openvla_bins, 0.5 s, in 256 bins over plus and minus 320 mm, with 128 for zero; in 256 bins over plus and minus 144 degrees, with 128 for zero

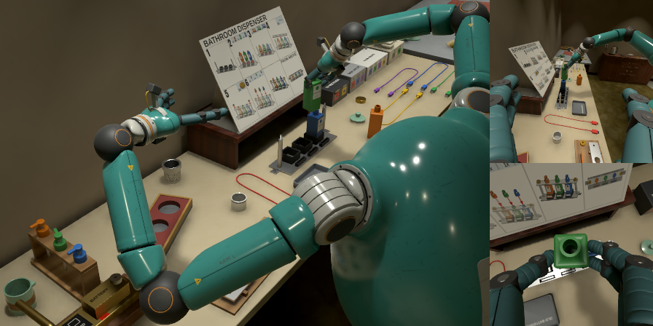R 218 -251 1725, -35 44 83, 79 -34 51, 37, tips 0 -27 145, 12 27 146, -12 26 146. L -109 -126 1201, 58 -38 72, 82 27 -51, 126, tips 0 75 145, 12 -74 147, -12 -74 147. Base. Camera 969, 0 -84 -54

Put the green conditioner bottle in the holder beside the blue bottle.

121 161 144 128 118 121 45 128 128 128 128 128 128 128 128 128 128 128 128 128 128 128 255 128 128 128 128 128 128 128 128 128 128 128 128
